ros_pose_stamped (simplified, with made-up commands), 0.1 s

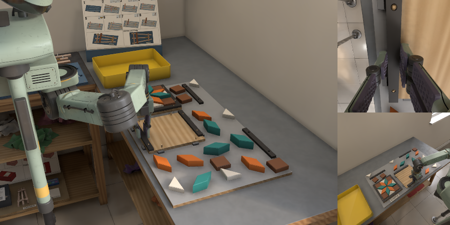R 504 -7 44, 0 0 -100, 100 1 0, 18. Base. Camera 128 -1296 886, 31 81 -49, 93 -36 -1
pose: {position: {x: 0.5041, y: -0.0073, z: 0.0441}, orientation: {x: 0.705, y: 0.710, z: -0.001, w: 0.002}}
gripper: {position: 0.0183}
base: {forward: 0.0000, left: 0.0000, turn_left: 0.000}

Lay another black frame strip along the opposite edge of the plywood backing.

pose: {position: {x: 0.5041, y: -0.0073, z: 0.0431}, orientation: {x: 0.705, y: 0.710, z: -0.001, w: 0.002}}
gripper: {position: 0.0285}
base: {forward: 0.0001, left: 0.0000, turn_left: 0.000}
